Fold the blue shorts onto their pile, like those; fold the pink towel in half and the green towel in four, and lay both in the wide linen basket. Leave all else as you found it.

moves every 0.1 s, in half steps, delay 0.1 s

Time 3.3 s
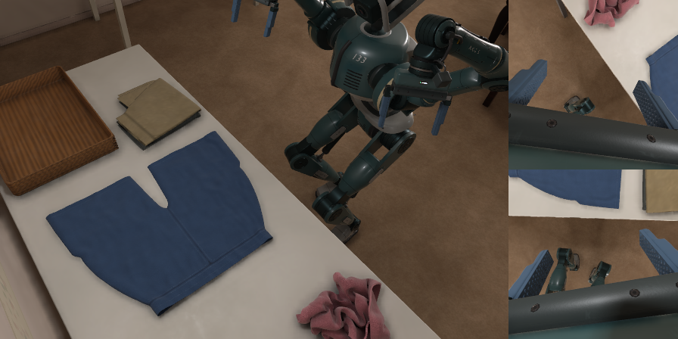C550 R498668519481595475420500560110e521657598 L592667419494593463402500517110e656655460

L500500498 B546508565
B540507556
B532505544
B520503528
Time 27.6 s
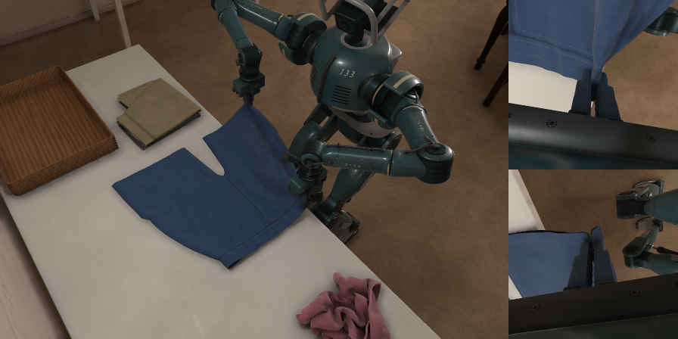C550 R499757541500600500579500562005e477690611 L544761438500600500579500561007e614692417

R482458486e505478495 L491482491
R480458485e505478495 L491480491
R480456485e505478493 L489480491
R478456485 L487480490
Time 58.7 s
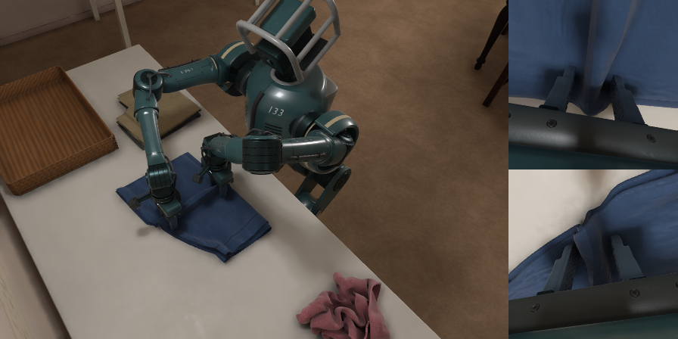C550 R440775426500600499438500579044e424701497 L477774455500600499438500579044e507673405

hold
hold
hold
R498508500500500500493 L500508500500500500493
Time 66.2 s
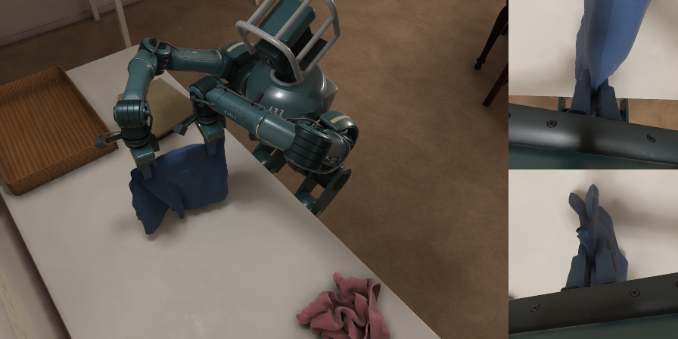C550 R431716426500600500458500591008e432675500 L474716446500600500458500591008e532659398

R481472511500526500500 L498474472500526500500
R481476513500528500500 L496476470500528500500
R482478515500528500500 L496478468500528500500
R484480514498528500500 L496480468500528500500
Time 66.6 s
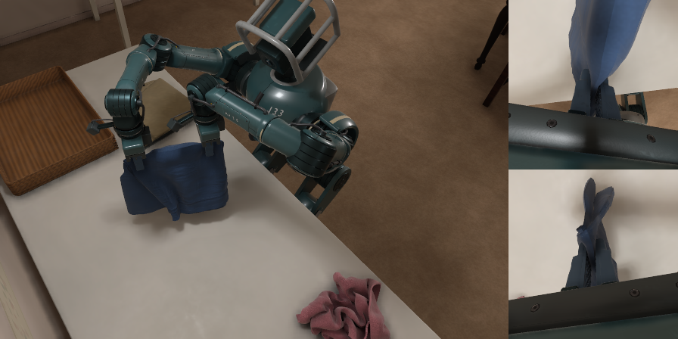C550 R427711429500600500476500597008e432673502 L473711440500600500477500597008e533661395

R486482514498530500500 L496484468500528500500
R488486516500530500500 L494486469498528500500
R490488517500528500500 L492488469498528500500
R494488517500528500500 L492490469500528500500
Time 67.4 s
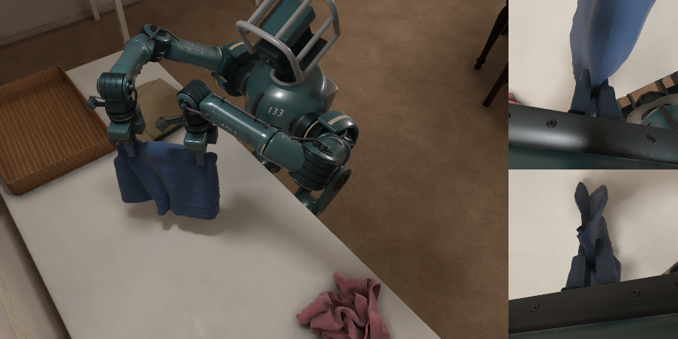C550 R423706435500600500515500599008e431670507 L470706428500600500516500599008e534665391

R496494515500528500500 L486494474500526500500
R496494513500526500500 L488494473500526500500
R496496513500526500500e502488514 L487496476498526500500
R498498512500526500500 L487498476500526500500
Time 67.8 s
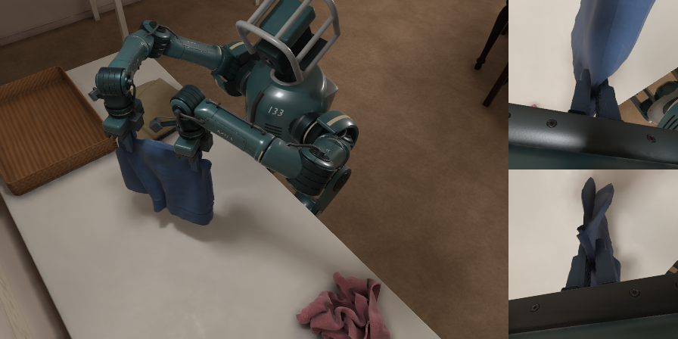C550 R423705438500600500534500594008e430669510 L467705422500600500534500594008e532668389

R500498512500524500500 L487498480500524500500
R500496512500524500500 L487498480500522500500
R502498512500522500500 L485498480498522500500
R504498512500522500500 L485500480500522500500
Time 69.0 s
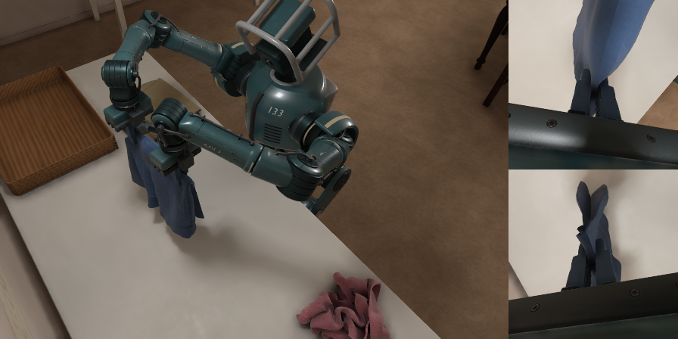C550 R425704444500600500571500571007e430665517 L458704411500600500571500571008e527672389

hold
hold
hold
B499499500
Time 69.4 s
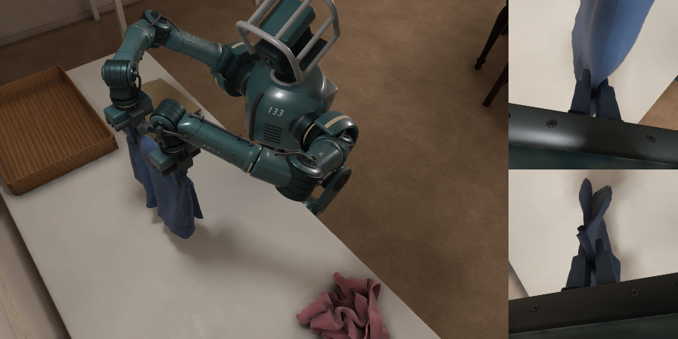C550 R425704444500600500571500571007e430665517 L458704411500600500571500570008e526673389

B498496500
B497493500
B496490500
B494487500
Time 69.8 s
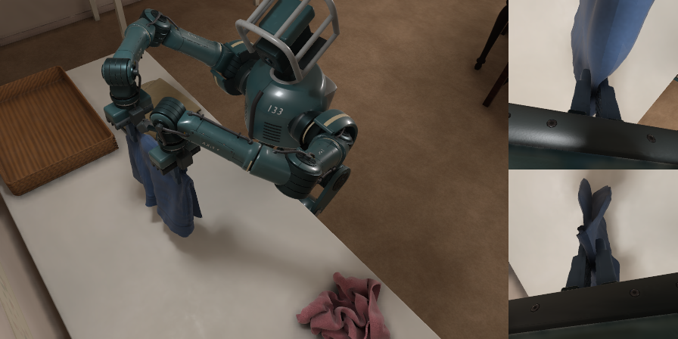C550 R424704446500600500571500571007e430665519 L458704413500600500571500570008e526673391

B492484500
B491482500
B490479500
B489476500
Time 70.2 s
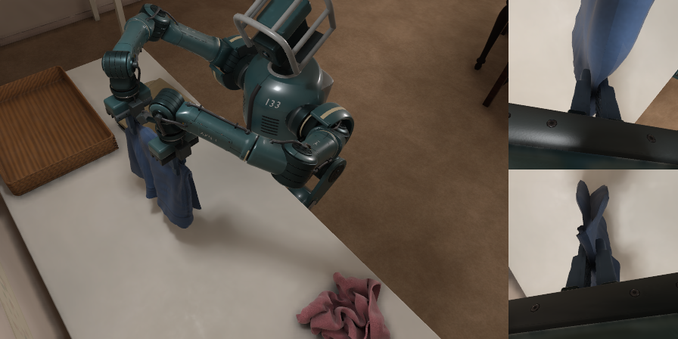C550 R423704455500600500571500571007e428665528 L456704421500600500571500570008e524673400

B488474500
B487472500
B485470500
B484468500
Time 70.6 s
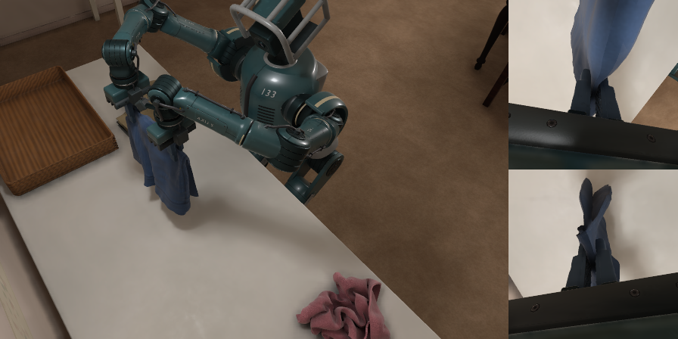C550 R420704466500600500571500571007e426665537 L453704432500600500571500570008e522673409

B484466500
B483464500
B482463500
B482462500
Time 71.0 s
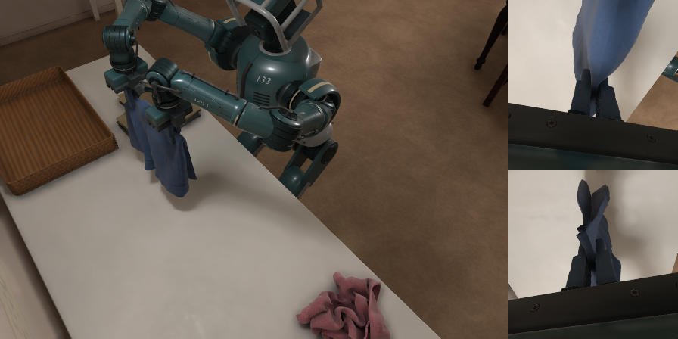C550 R417704482500600500571500571007e422665553 L450704448500600500571500570008e518673425

B482461500
B481460500
B481459500
B481459500
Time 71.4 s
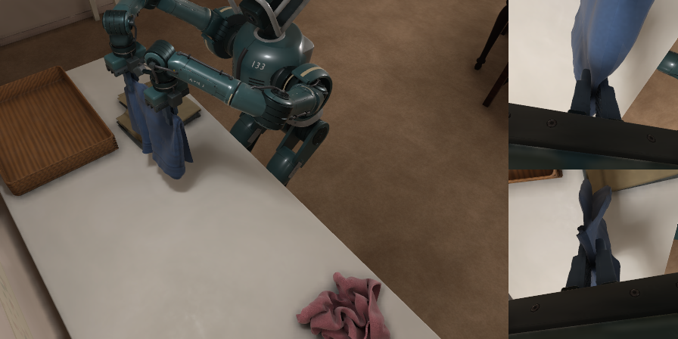C550 R412704503500600500571500571007e417665576 L445704469500600500571500570008e513673447

B481460500
B480460500
B481460500
B481460500
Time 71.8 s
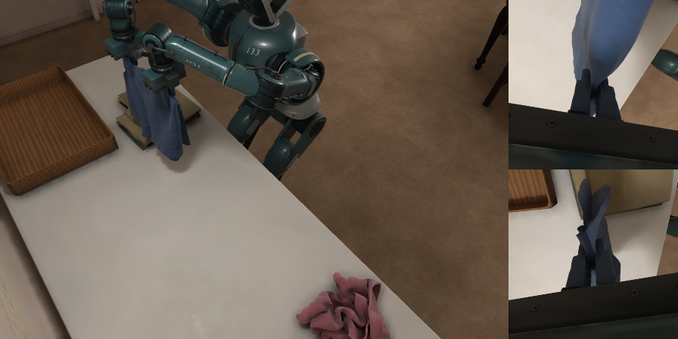C550 R408704521500600500571500571007e413665594 L441704488500600500571500570008e509673466

B482461500
B482462500
B483464500
B483465500
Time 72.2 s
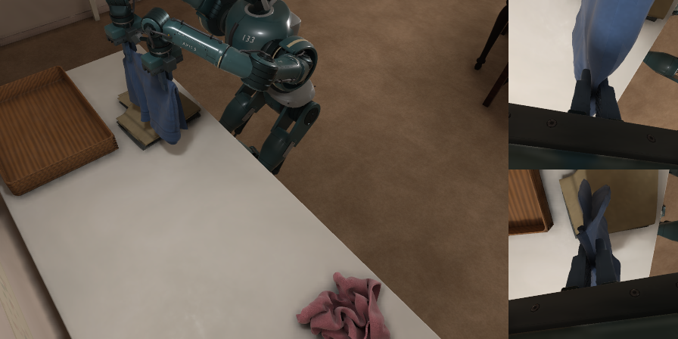C550 R405704537500600500571500571007e410665608 L438704503500600500571500570008e506673479

B484467500
B485468500
B486471500
B487473500
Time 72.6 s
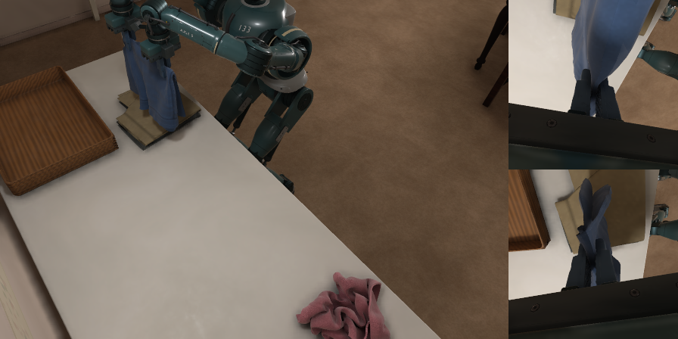C550 R401704552500600500571500571007e407665623 L435704518500600500571500570008e503673495

B488475500
B490477500
B491480500
B492483500
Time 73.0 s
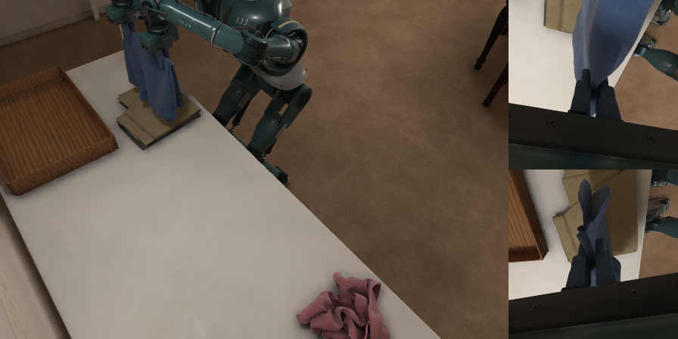C550 R399704563500600500571500571007e404665635 L432704529500600500571500570008e501673507

B493486500
B494489500
B496491500
B497494500
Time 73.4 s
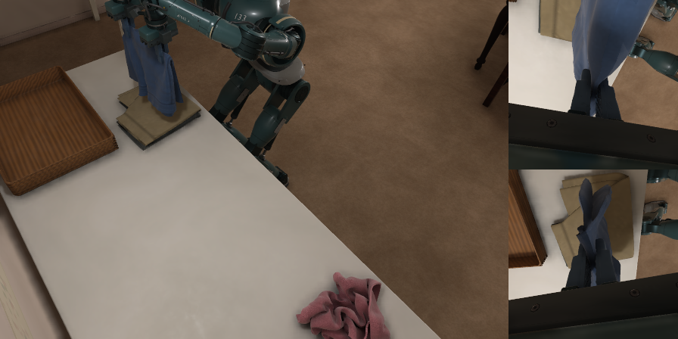C550 R398704570500600500571500571007e403665643 L431704536500600500571500570008e499673514

hold
hold
hold
hold
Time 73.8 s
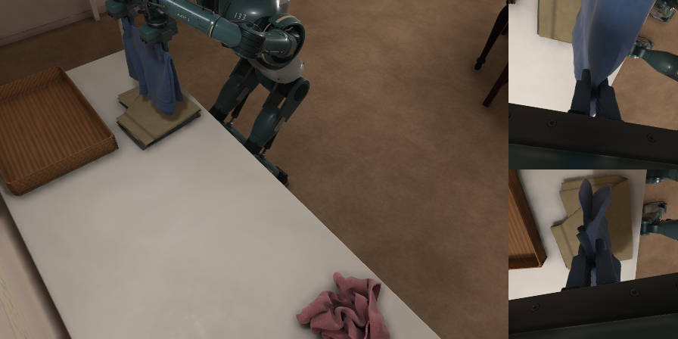C550 R397704570500600500571500571007e403665643 L431704536500600500571500570008e499673515

hold
hold
hold
hold
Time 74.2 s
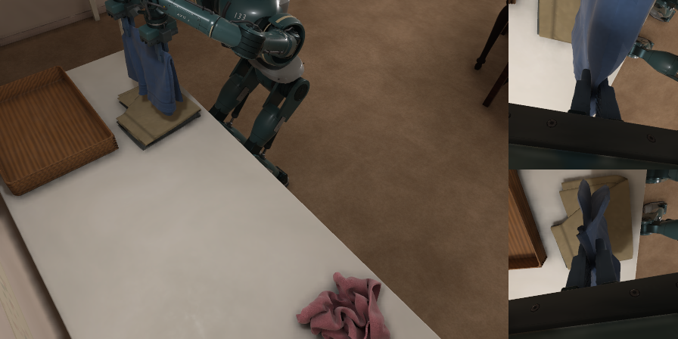C550 R397704570500600500571500571007e403665643 L431704537500600500571500570008e499673515

hold
hold
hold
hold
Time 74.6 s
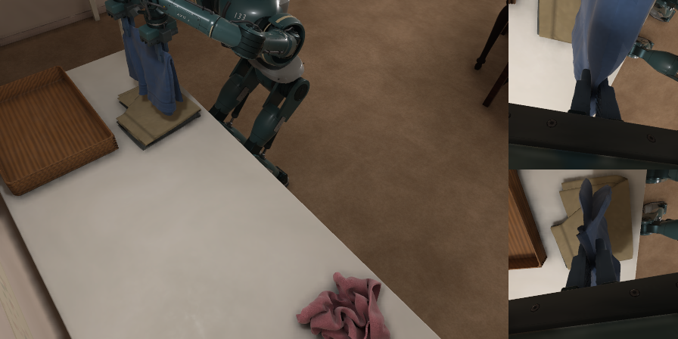C550 R397704570500600500571500571007e403665643 L431704537500600500571500570008e499673515

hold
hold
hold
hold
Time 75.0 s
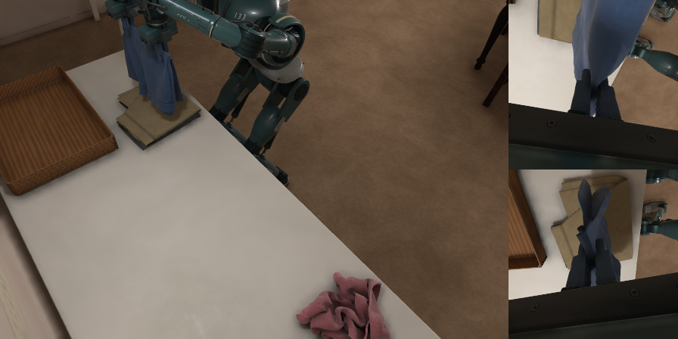C550 R397704570500600500571500571007e403665643 L431704537500600500571500570008e499673515

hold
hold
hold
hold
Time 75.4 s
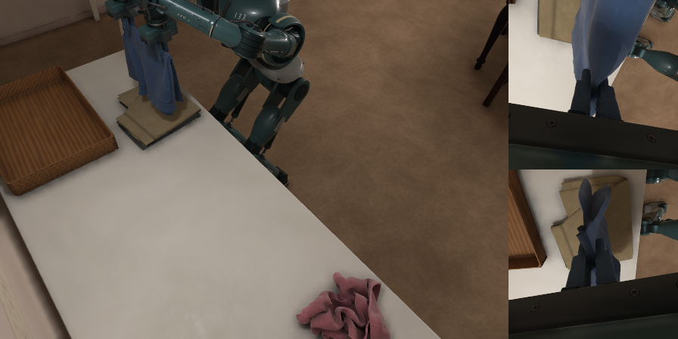C550 R397704570500600500571500571007e403665643 L431704537500600500571500570008e499673515

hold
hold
R488500489497500504500 L488500489497500504500
R477500481493500507500 L477500479493500507500
R470500474491502509500 L470500474489502510500
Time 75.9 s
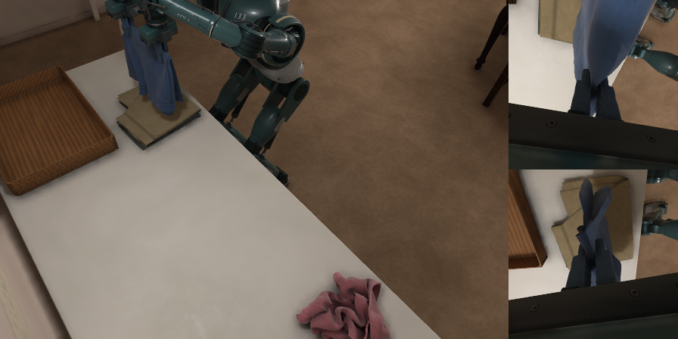C550 R396704569498600499571502571007e403665642 L429704535498600499571502571008e498673515

R468500472489502512500 L470500472489502510500
R468500472487500512500 L470500472487500512500
R466500472487500512500 L468500470487500512500
R464500471487500512500 L468500470487500512500
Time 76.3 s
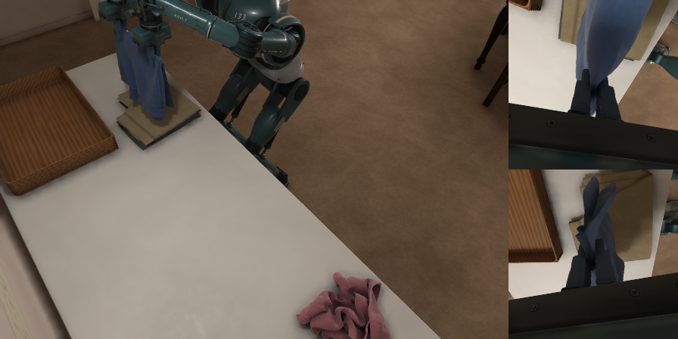C550 R390705564492599492570511570007e403666641 L423704530492599492571511570008e497673516

R466500470486502514500 L467502468486500514500
R466500470486502514500 L467502468486500514500e500496502
R468500470486500514500 L468502470486500514500
R466502470484500516500 L467502468484500514500
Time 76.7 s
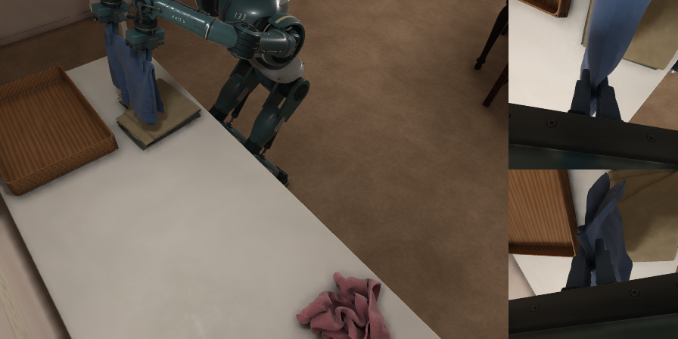C550 R382705557482597482569525568007e402667639 L415705523482597482569526568008e496673517

R466504470484500516500 L469506466484500516500
R468508470484500516500 L469510468484500516500
R467512468482500519500 L469514466482500517500
R470516470482500519500 L472516469482500517500
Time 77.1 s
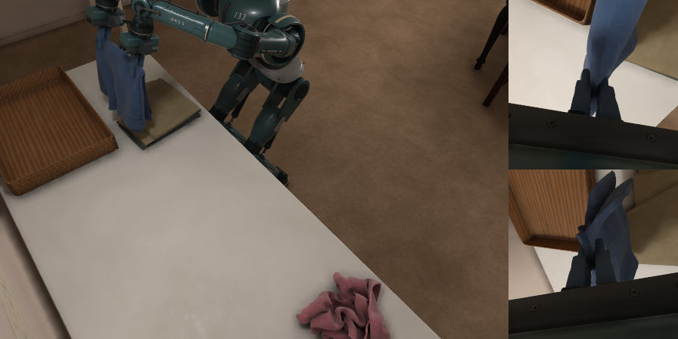C550 R376706551473592473566538565007e402669639 L409706517472592473566539565008e495674516

R474518475484500516500 L476518475482500517500
R481520482484500514500e494502515 L483522480484500516500
R488522489486500514500 L488524487486500514500e515504490
R493526495487500512500 L495526493487500512500
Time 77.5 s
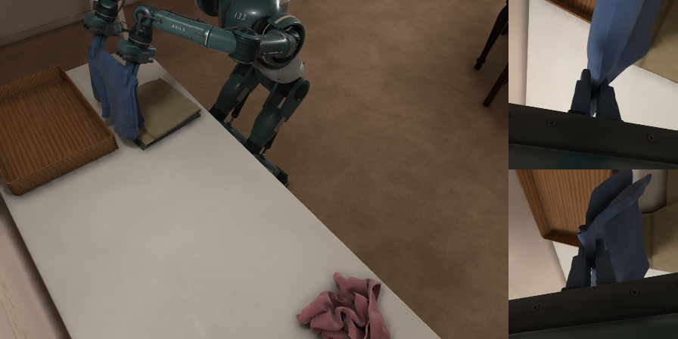C550 R371711545462585463560553560007e400670640 L404710512462585462560553559008e496677514

R498532500489500510500 L500530498489500512500
R500536502491500509500 L502536500491500509500
R503534506491502509500 L504534503493500507500
R507526509 L509526507495500505500
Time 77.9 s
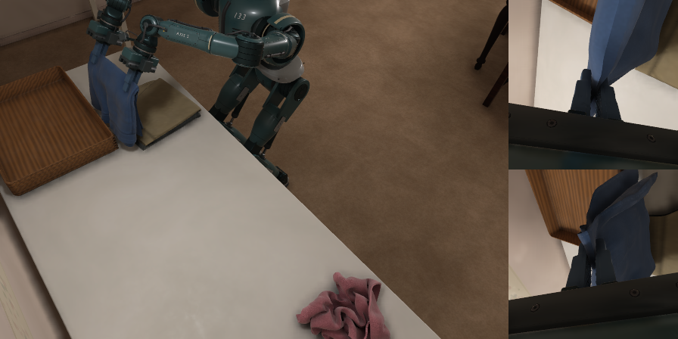C550 R370717545456579457556562556007e398671644 L403717511455578457556562555008e499678511

R512516513496500503500 L513518510496500503500
R514512514498500502500 L514512512496500503500
R514512516496500503500 L516512514
R515512518496500503500 L518512516496498503500
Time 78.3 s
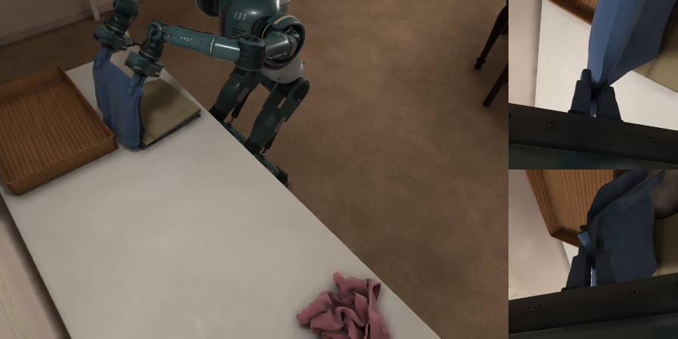C550 R372722547454576454554565553007e397671647 L405722513453576455554565553008e501680510

R517512520 L519512518
R519512520499500504500 L519510520496500503500
R521510521497500504500 L521510519496500503500e512492498
R521508523497500504500 L523510521497500504500
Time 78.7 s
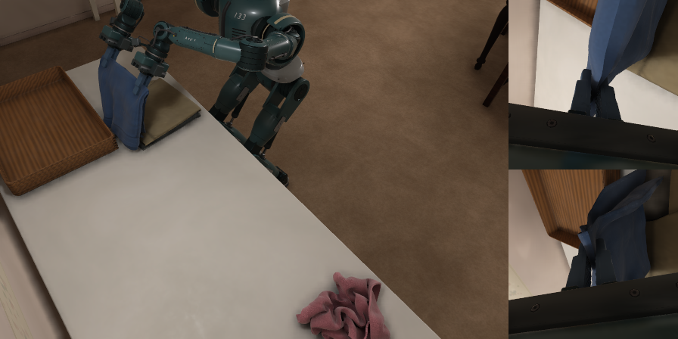C550 R376724551453574453553567552007e397671651 L409724517452574453553567552008e502680509

R524508525 L523508523497500504500
R524510525496500503500 L525508523496500503500
R524510525497500504500e503492520 L525508523496500503500
R524512525497500504500e504492518 L526510525497500504500
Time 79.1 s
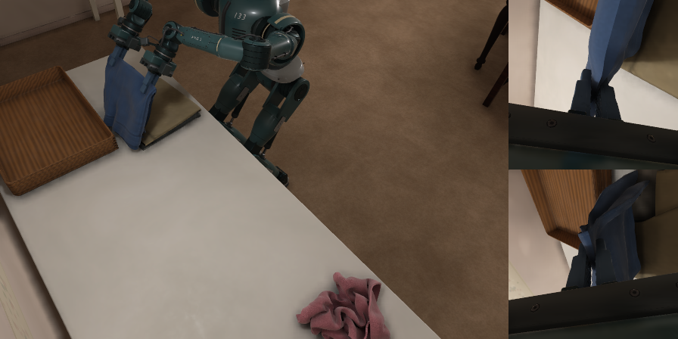C550 R381726556451572451551569551007e396670655 L414727522450572451551569550008e505679509

R523514523497502504500 L525514523495498505500
R523516523497502504500 L523516523
R521516523497500504500 L521516523496500503500
R514510516 L516512514
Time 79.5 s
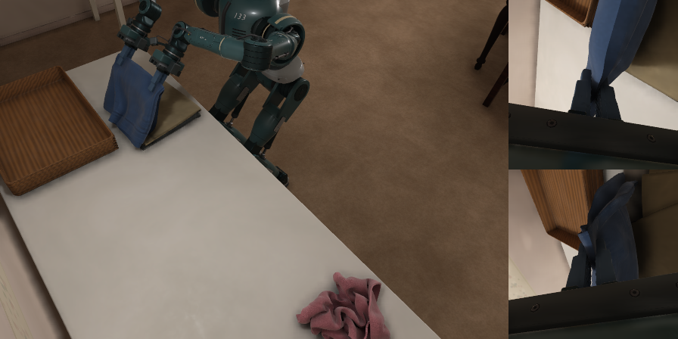C550 R387730561448569449549572548007e397669659 L420730528449569449549572549008e505679508

L507504505498500502500
hold
hold
hold
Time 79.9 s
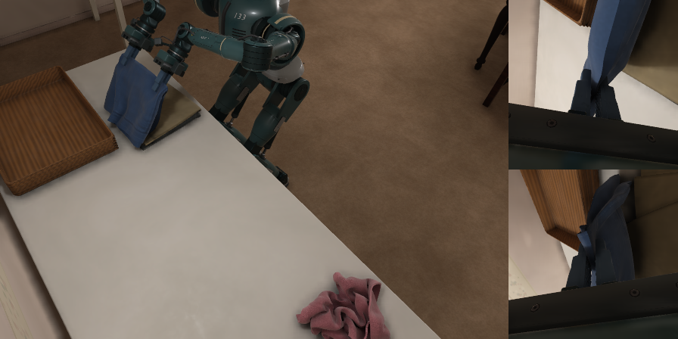C550 R388731563448568449549573548007e396669659 L421731529448568449548573548008e505679508

hold
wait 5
R505506505498500502500 L504506503498500500500
R509512509 L509512509
R512516513496500503500 L514514514496500503500
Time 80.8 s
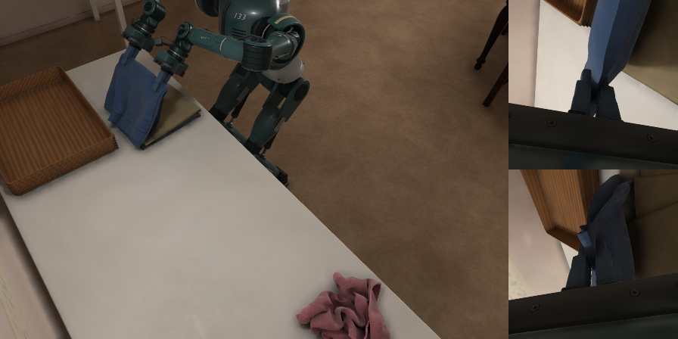C550 R388731563448568448548573548007e396669659 L421731529448568449548573548008e505679508

R514516514 L516514514e496496503
R517518518496500503500 L516518516496500503500e494496503
R517520518497500504500 L517520518496500503500
R517522518 L519524518497500504500
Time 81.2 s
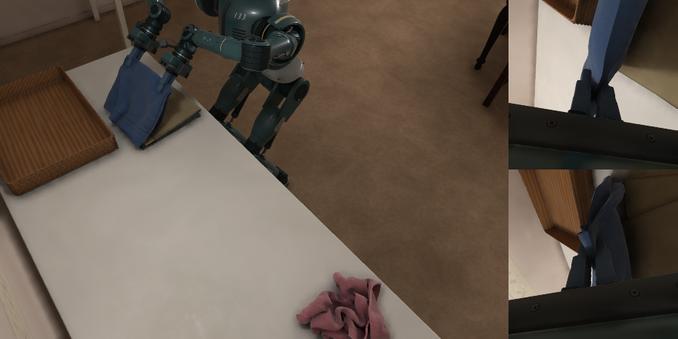C550 R391735566447566447547575546007e395670660 L425735532447566447547575546008e504679509

R519524518499500504500 L519524518
R521526519497500504500 L521526519496500503500
R521528521e496508497 L521526521496500503500
R519528522496500503500e497508494 L521528521496500503500
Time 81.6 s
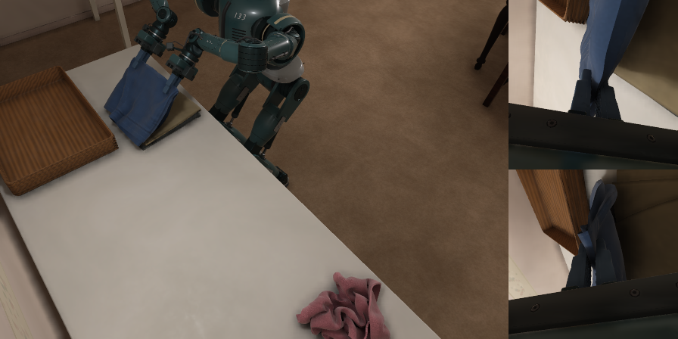C550 R395740570445564446545577545007e394673660 L429740536445564446546577545008e502681509

R519530520 L521530519496500503500
R519532520496500503500 L519532520496500503500
R519532518497502504500 L519532518497500504500
R516534516 L517534518
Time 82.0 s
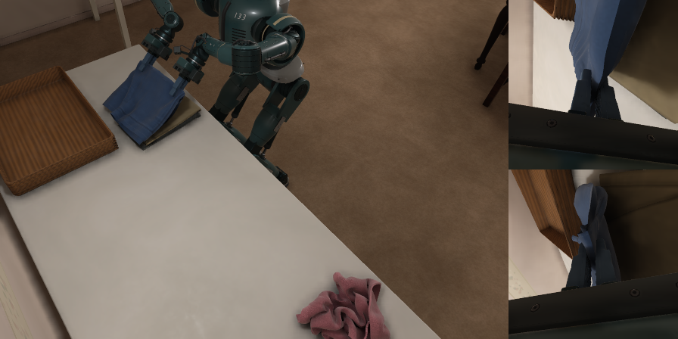C550 R400747575444561444544579543007e392677658 L433747541444561445544579543008e496685510

R516534514496500503500 L516534516496500503500
R514534514496498503500 L514534514496498503500e469514512
R512534513497500504500 L512534513
R510532511 L509532509496500503500
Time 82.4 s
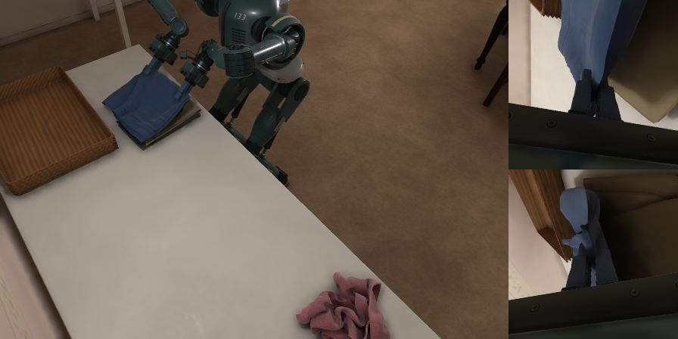C550 R403754577443560443543580542007e391681655 L436754544443559443542581541008e491688512

R507530507498500502500 L509532507
R505528507496500503500e496520482 L509528507498500502500
R505528507 L507526507499500504500
R507526505498500502500 L505526505496500503500
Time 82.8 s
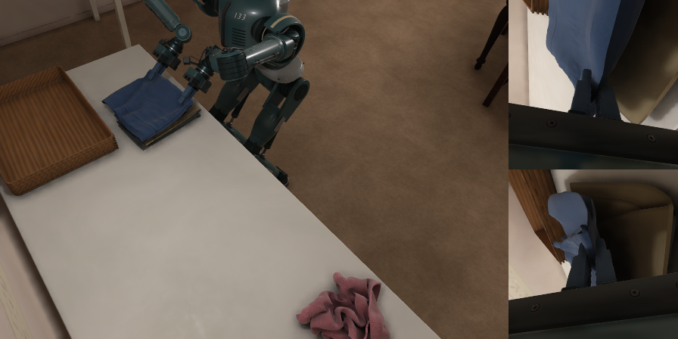C550 R405760579442557442541582540007e389686651 L438760545442558443541582540008e487693513

R504522503498500502500 L504524503
R502514502
L502504500500500502500
L500500500
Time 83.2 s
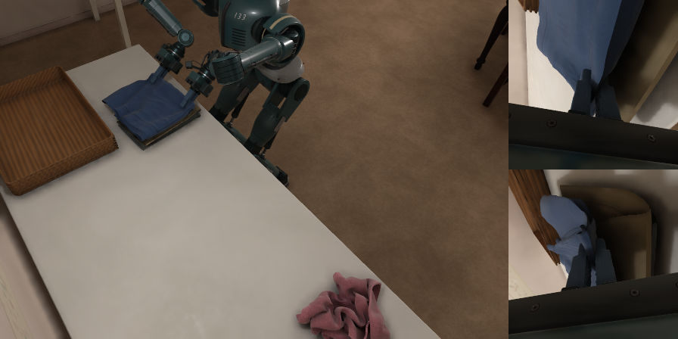C550 R406765580441556442540583539007e389690648 L439765546441556442540583539008e484696514

hold
R500498500500500500519 L500500500500500500518
R500496500 L500496502500500498500
R500492502502500500521 L502492502502500498521
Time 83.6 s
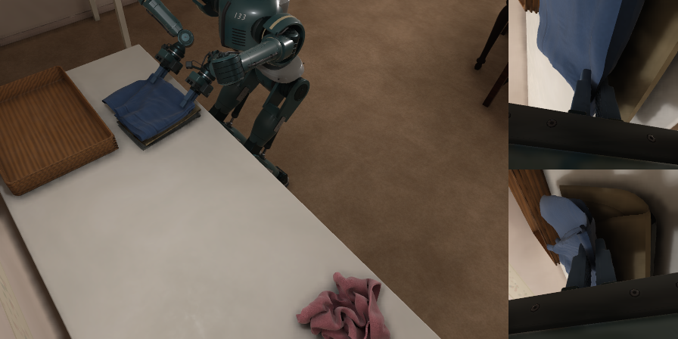C550 R406765580441556442540583539016e389690649 L439765546441556442540583539016e484696514

R503490504505500495500 L504490503505500493500
R507492507511500488505 L507492507511500488505
R512494513516500484500 L512492513516500486500
R516492516518500481500 L516492516520500483500
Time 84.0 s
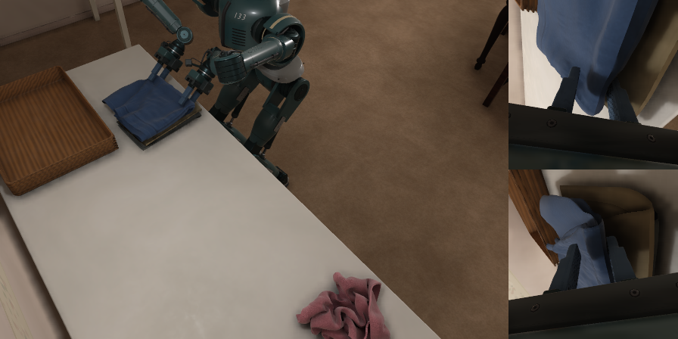C550 R406763581444563445545578544034e389686652 L440763547445562445545578544034e487694512

R521492519519500479500 L520492517521500479500
R523494523523500479500e513462522 L521494521521500477500e522482487
R526492525523500477500e515460522 L524492525523500477500e523482491
R526488527523500477506 L526488527523500477506
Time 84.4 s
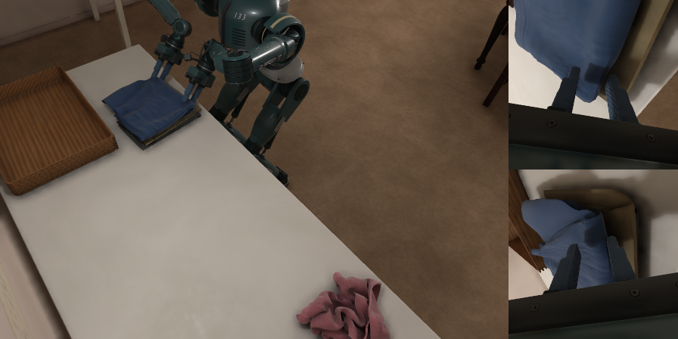C550 R411761586455578456555563555034e392678657 L444761552455578456556563554034e493691510

R526480525523500477500 L524478525523500477500
R523470521521500479514 L521470521521500479513
R519458518520500481500 L519458518520500481500
R514446514518500481511 L514446512518500481511
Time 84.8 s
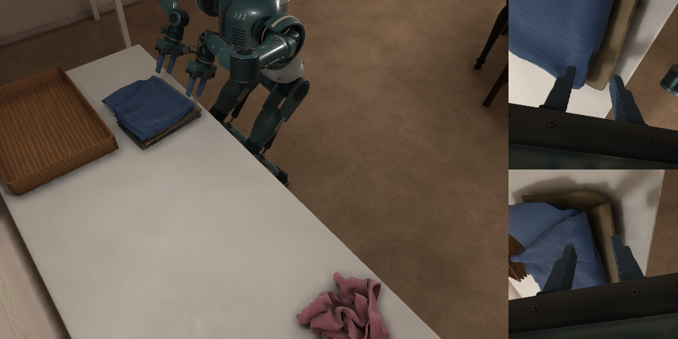C550 R416756590469590469564544563050e394672663 L450756557469590469564544563050e499688508

R507434507516502484500 L507432507516500484500
R503424504516502484511 L503422504516500486512
R500420500514500486500e515478518 L500418498514500486500
R496418497514500486511e515478510 L497418494512500486511
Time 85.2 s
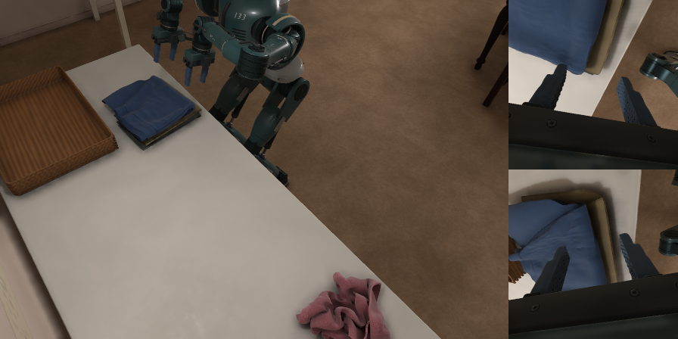C550 R417743592478595479568530567069e396669667 L451744558478595479568530567069e503684507

R495426495513500488500 L495426493511500488500
R495436493509500491500 L493436493509500491500
R495452495505500493500 L493452495507500493500e505482507
R496466497505500495500 L496468497
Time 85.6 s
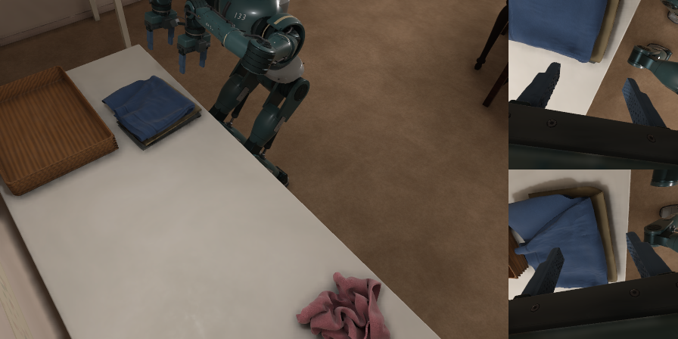C550 R416726590487598487570518569080e399665668 L450726557487598488570518569080e507679508

R498482498 L497482496502500498500
hold
hold
hold
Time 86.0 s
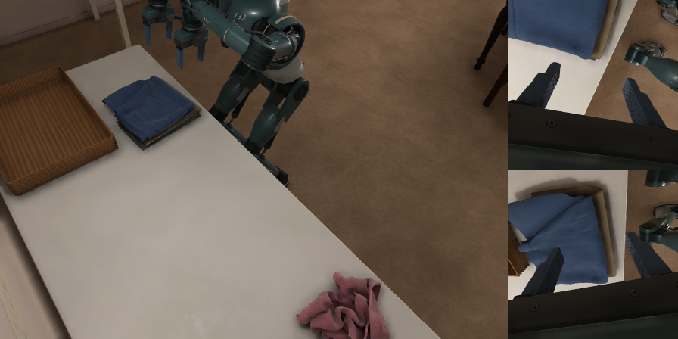C550 R416723590489599489570515570080e400664668 L449723556489599489570516569080e507678508

hold
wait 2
B500502500
B500503500
B500505500
